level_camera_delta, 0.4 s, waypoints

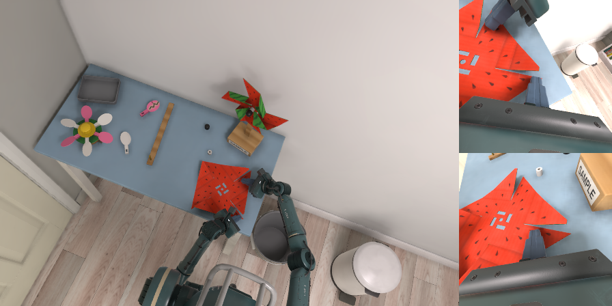R 201 1595 550, -67 64 38, 49 0 87, 0. L 170 1590 379, 58 71 41, 58 0 -82, 0. Base. Camera 1612, 8 92 39, 100 -8 0

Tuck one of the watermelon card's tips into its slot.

R500510500500500499500 L507491519 B500500500
